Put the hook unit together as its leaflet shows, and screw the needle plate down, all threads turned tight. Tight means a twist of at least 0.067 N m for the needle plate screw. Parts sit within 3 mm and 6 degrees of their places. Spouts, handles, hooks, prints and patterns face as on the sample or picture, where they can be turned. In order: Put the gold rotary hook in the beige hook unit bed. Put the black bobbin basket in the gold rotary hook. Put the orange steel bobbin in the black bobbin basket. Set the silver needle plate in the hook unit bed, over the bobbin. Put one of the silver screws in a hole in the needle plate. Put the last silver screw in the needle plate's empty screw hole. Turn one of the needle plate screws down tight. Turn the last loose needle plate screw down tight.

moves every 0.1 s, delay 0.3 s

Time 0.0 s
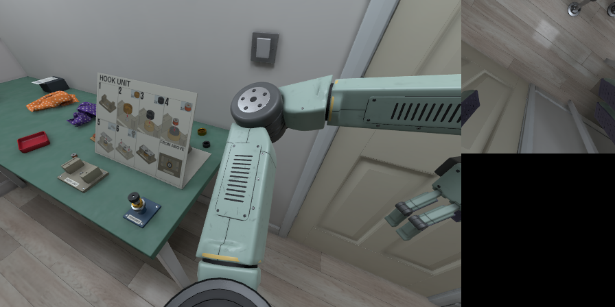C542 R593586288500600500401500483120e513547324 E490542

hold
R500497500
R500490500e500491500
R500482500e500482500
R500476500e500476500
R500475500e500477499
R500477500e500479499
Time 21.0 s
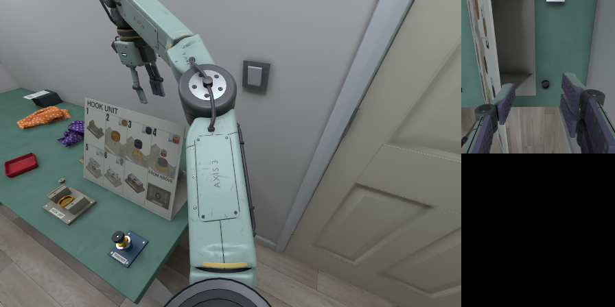C542 R439563385500600500544500590053e492540322 E490542

R523557490
R520558488499498500500
R519558486499498500500
R517554486500498500500
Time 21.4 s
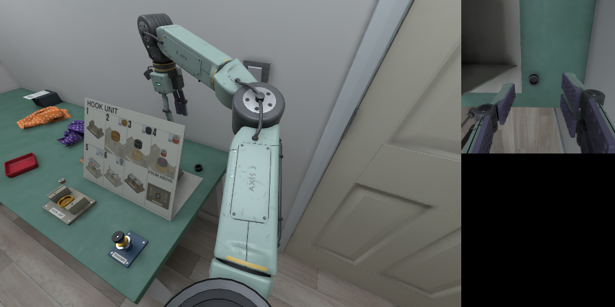C542 R453584386500600501541499591053e514549324 E490542

R516549487500498500500
R513541490
R509529493499499500500
R507519496
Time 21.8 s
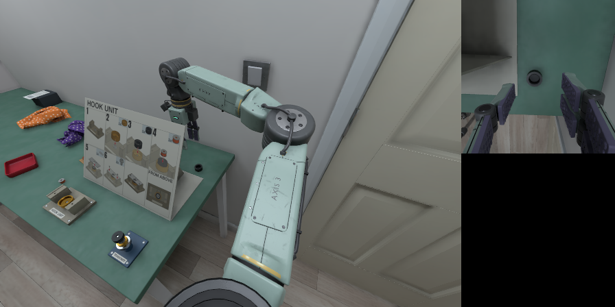C542 R461609380500600501539499592052e530559323 E490542

R503509498
hold
hold
hold
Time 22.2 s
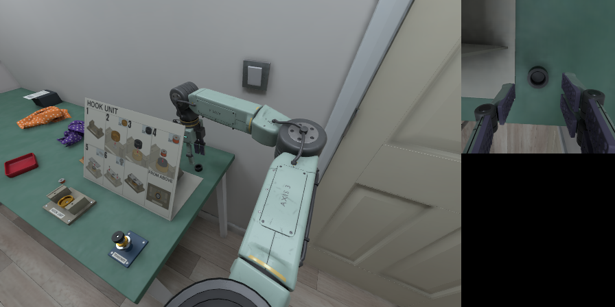C542 R465623377500600500537500593053e536566321 E490542

R500506500
R500512500
R500518500
R500519500
R500516500
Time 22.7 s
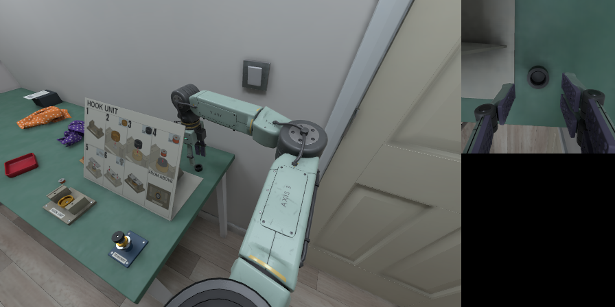C542 R466624377500600500537500593052e537566321 E490542

R500512500
R500509500
R500507500
hold
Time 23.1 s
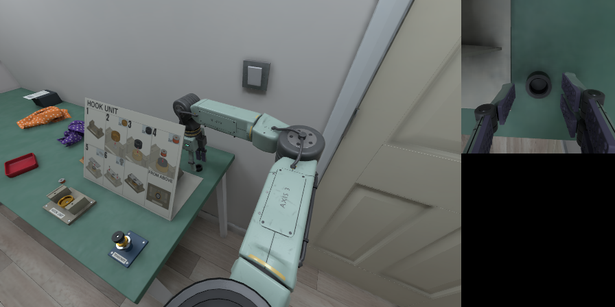C542 R466632377500600500537500593053e537570322 E490542

hold
R500500500
hold
R500500500500500500474
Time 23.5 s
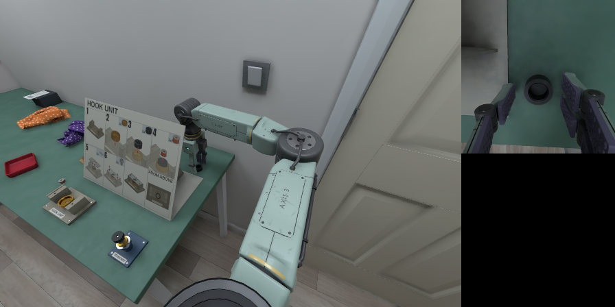C542 R466635377500600500537500593053e537571322 E490542

hold
hold
hold
hold
hold
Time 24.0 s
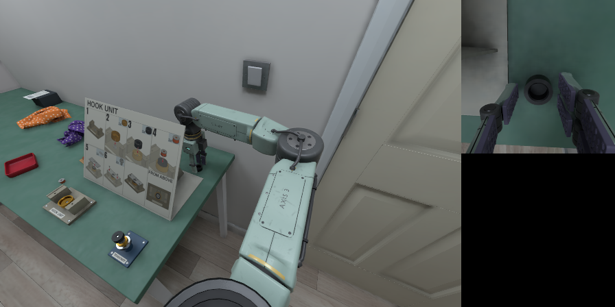C542 R466635377500600500537500593042e537571322 E490542

hold
hold
hold
hold
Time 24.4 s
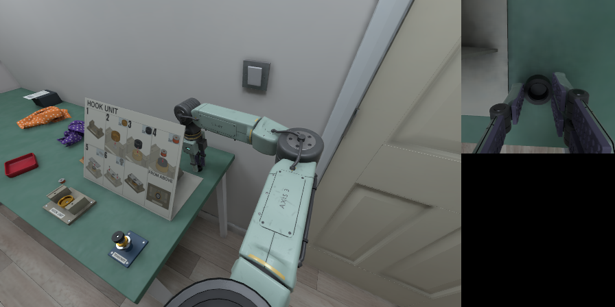C542 R466635377500600500537500593031e537571322 E490542

R500492500
R500481501
R499467502
R496458503
R493449505500501500500
R490443507
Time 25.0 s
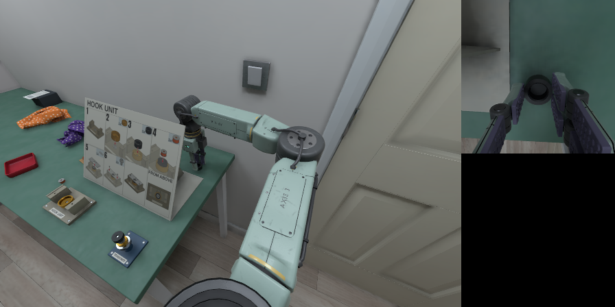C542 R466631377500600500537500593031e537569322 E490542

R487439508500501500500
R484440509500502500500
R481442508
R478443506500502500500
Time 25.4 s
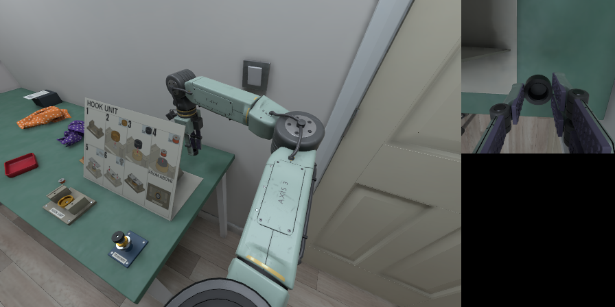C542 R463610379500600500538500592031e532559322 E490542

R474444503
R471447499501502499500
R465450493501502499500
R461455487
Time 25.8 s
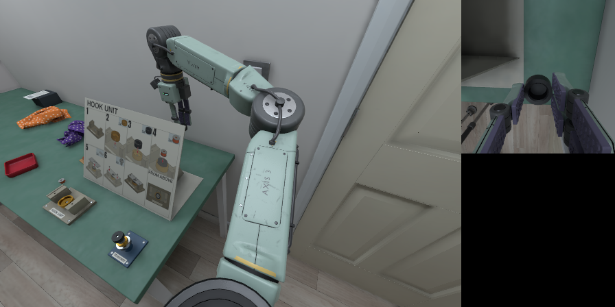C542 R455584382499600499541501591031e518548323 E490542

R455464481500501500500
R451476475
R449494471
R449510471
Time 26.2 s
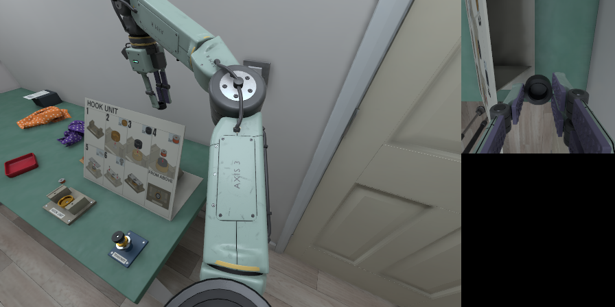C542 R441563380500600500543500590031e499538321 E490542

R451524471
R454533472
R459538475500499501500
R460541476
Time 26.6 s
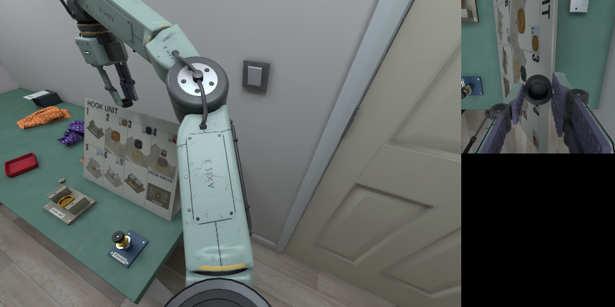C542 R420558368500600500543500590031e485536319 E490542

R461544477500499501500
R462544478500498500500
R462545478
R463544478500498501500
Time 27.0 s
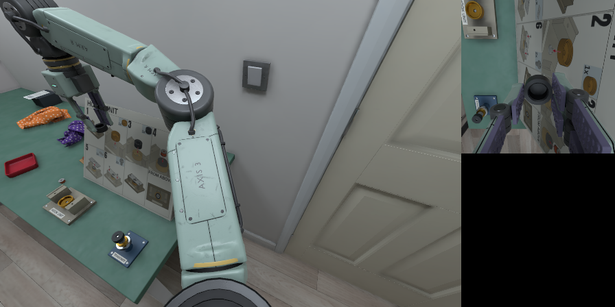C542 R401574357500600500543500590031e479542321 E490542

R463543479
R462544479500499501500
R462543479500499500500
R463543479500498500500
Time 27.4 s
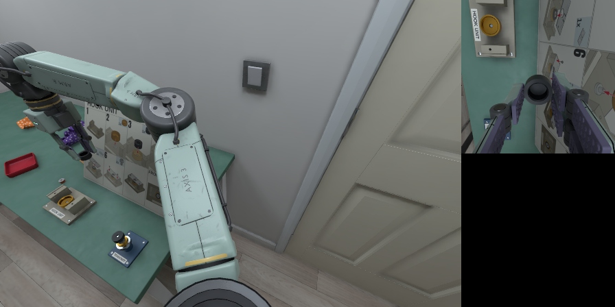C542 R385593348500600500540500591031e470550322 E490542

R468538481
R473532485500499501500
R481523490
R487515493
